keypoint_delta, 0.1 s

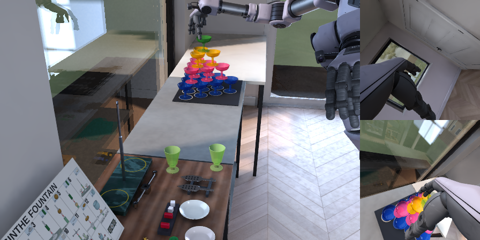R 69 426 1797, 0 100 1, -32 -1 95, 94, tips 15 -8 124, 26 101 125, 5 101 125, -11 40 66, -27 38 59. L 282 286 593, -1 81 -58, 59 48 65, 96, tips 15 12 123, 26 -105 124, 5 -106 125, -16 -106 122, -40 -102 103. Base. Camera 762, -1 44 90, 100 1 0

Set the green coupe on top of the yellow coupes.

R488498469502499494498501502t500500500i500500500m500500500r500500500l500500500 L500500500500500500500500500 B500500500
